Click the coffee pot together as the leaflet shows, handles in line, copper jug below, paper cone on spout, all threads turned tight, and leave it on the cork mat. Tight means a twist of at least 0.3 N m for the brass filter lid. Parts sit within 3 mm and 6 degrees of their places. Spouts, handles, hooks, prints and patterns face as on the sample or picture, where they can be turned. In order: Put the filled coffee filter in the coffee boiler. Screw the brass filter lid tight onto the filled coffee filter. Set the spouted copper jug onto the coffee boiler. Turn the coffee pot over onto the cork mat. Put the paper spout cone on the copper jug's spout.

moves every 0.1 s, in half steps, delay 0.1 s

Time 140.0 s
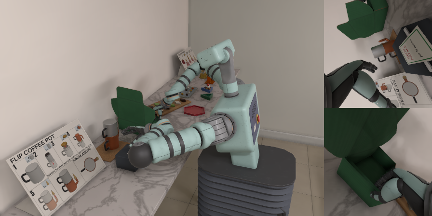C524 R486692635496600494415500553007t513530604i517548606m504549605e561611661 L451669537415545474535513407081t512513602i518408603m503407604e476638456

hold
R501496508500494500500
R499496518500488500500
R499498522500484500500
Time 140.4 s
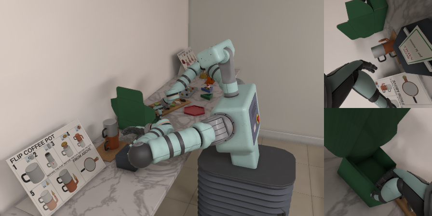C524 R485692637496600494413500549007t513530604i517548606m504549605e563611662 L451669537415545474535513407081t512513602i518408603m503407604e476638456

R499498522500482500500
R500496524500482500500
R499496522500482500500
R497496519500484500500
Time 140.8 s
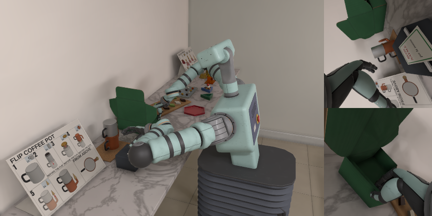C524 R485692642497600494407500538007t513530604i517548606m504549605e566611663 L451669537415545474535513407081t512513602i518408603m503407604e476638456

R499496513500488500500
R501496508
hold
hold
